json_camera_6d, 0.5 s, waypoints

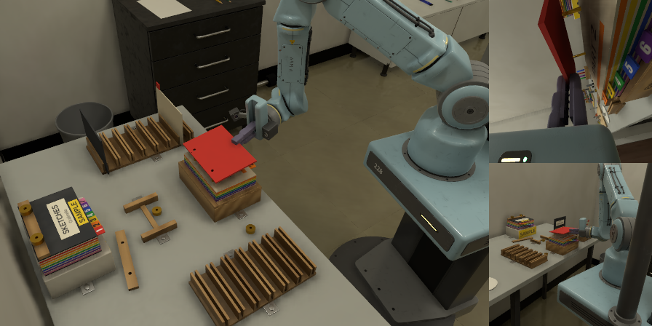R -15 -48 978, -67 57 -47, 7 68 73, 3. Base. Camera 1507, 5 -74 -67
{"arm": {"position": [-0.015, -0.048, 0.978], "rotation": [-0.737, -0.454, 0.500, 0.070, 0.685, 0.725], "gripper": 0.003}, "base": [0.000, 0.000, 0.000]}

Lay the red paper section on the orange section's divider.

{"arm": {"position": [-0.017, -0.030, 0.993], "rotation": [-0.735, -0.455, 0.502, 0.071, 0.685, 0.725], "gripper": 0.000}, "base": [0.000, 0.000, 0.000]}
